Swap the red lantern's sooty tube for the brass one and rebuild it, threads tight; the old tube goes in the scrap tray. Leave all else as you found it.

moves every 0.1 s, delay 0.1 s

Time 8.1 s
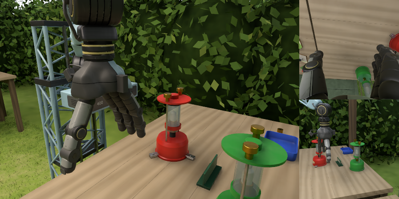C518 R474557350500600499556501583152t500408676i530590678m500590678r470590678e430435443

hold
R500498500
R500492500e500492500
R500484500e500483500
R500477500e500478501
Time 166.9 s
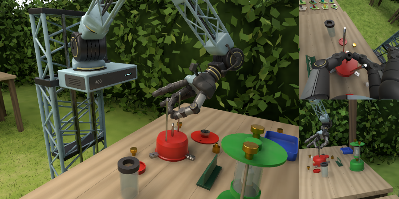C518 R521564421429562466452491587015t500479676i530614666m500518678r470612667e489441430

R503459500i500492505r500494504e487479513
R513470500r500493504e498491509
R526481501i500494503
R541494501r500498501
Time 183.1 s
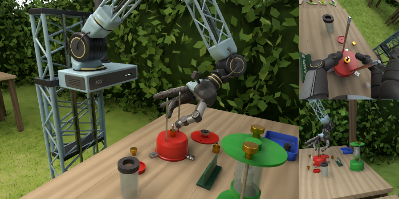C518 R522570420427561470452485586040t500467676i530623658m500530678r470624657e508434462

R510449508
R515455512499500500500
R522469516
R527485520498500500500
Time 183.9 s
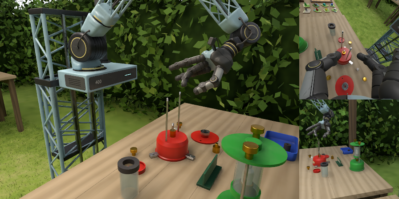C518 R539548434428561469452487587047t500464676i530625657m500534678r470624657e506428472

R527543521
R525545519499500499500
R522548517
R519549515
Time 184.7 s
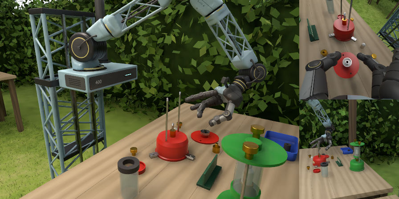C518 R558584448428560467452491587047t500464676i530625657m500534678r470624657e532458475

R500513500
R499508500
R500503500
R500500500
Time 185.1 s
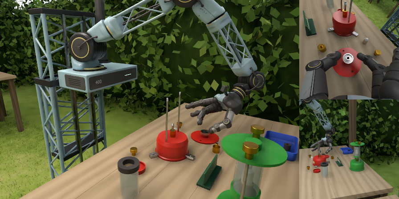C518 R559593449428561467452491587047t500464676i530625657m500534678r470624657e534463475

hold
hold
hold
R500505500500500499500
R499511500
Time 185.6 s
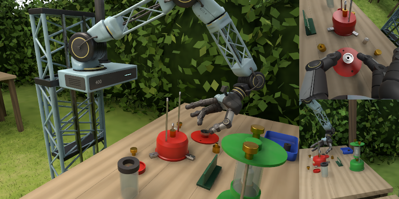C518 R559593449428561467452491587047t500464676i530625657m500534678r470624657e534463475

R499512500
R500510500t500502500m500499500
R500508500t500505500m500495500
R500506500
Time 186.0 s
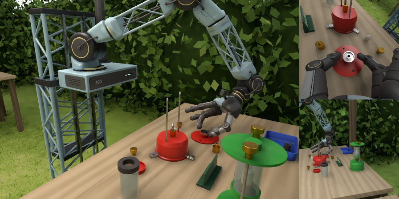C518 R559597449429562467452491587047t500464676i530625657m500534678r470624657e535466474

Rt500505500m500496500
Rt500505500m500496500
Rt500505500m500496500
Rt500501500m500499500
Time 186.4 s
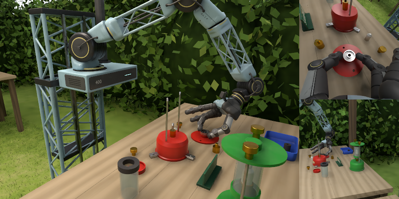C518 R559599449429562467452491587036t500470676i530625657m500529678r470624657e536467474

R499498500t500503499i500498502m500494498r500498502
R499490500t500507498i500493506m500488497r500494505
R500479499t500509497i500493506m500485495r500493506
R499466499i500492506r500492506
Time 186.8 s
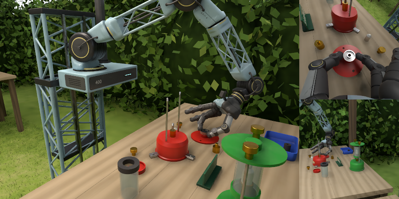C518 R559599449429562467452491587034t500471676i530624658m500528678r470624658e535466474

R497456498t500510497i500492506m500486496r500492506
R495450496i500492506r500492506
R493449494i500492505r500492505
R490449492i500492505r500492505
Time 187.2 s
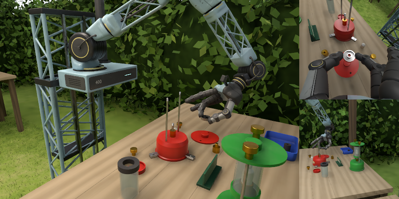C518 R558580448429562467451492587032t500471676i530612667m500527678r470613666e528453475

R487450491i500492505r500492505
R483452487i500492505r500492505
R479455484i500492504r500492504
R475459481r500493503
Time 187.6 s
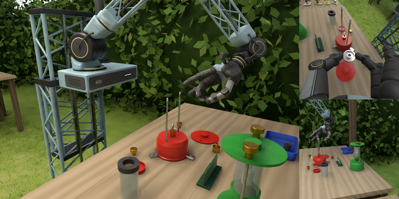C518 R552558444429562467451492587032t500471676i530603673m500527678r470603672e516437475

R471465477
R465474473i500497501r500497502
R462484471
R462498472
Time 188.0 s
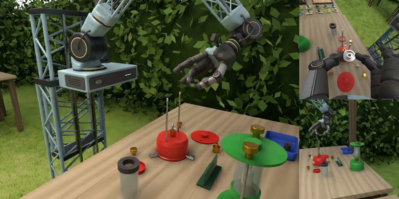C518 R542544435429562467451492587032t500471676i530597675m500527678r470596675e502424474

R465511474
R472524479
R480534485
R490542492
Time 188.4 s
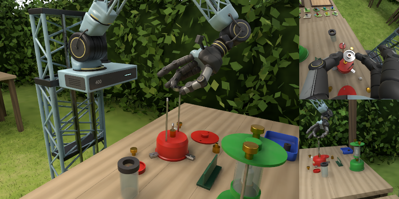C518 R525545423429562467452491587032t500472676i530595676m500527678r470595677e497421469

R497545498
R500539500
R500530500
R499520500
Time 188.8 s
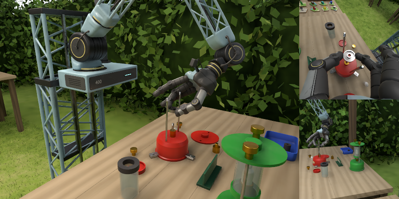C518 R521563420428561467452491587032t500472676i530595676m500527678r470595677e505430464

R500513500
R500508501
R500504500
R500501500
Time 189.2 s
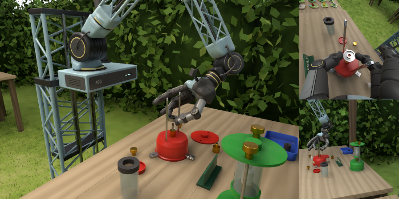C518 R521572420428561467452491587032t500472676i530595676m500527678r470595677e508434463

hold
hold
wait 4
R499502500
R499504500
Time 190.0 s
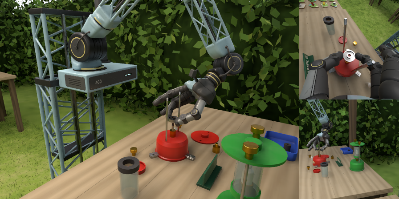C518 R522572420429562467452491587032t500472676i530595676m500527678r470595677e508434462

R499505499
R500505500
R500505500
R500505500
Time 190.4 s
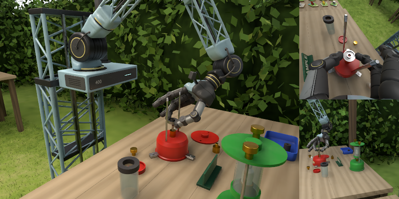C518 R521574420429562467452491587032t500472676i530595676m500527678r470595677e509436462

hold
hold
hold
R500506500
